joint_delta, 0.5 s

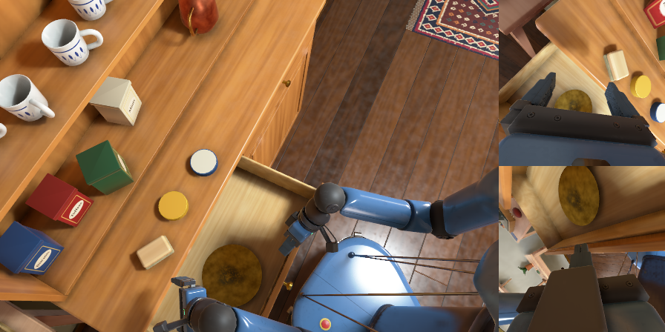R joints -31 -5 117 30 -85 44, 369 86 907, 9 63 -77, -11 -76 -64, 1. L joints 19 2 128 0 -95 -154, 501 363 991, 54 19 -82, 64 -73 25, 94. Torso joints 695. Camera 323 235 1950, 25 -26 -93, -79 -61 -4

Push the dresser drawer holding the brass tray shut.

R394348564401643637499 L500501499500500500500
